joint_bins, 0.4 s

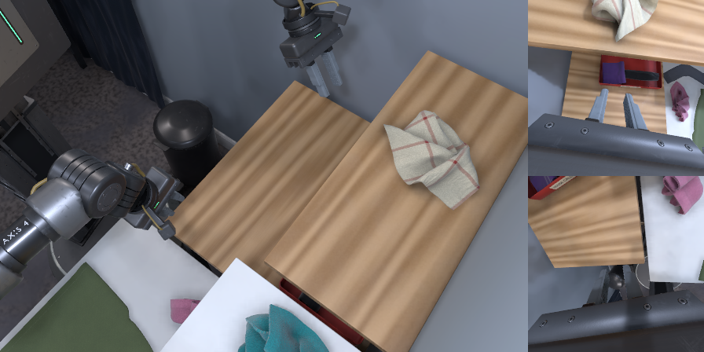R joints 88 20 -91 105 -67 -4 5, 504 -32 1025, 7 36 -93, -19 -91 -37, 26. L joints 112 38 -112 87 -52 0 -58, 711 278 1171, 55 -19 -81, -33 -94 0, 29. Torso joints 824. Base. Camera 858 -269 1842, -23 41 -88, 90 44 -3

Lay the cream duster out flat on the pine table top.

128 128 128 127 128 128 128 60 127 129 130 122 138 129 117 67 128 128 128 128
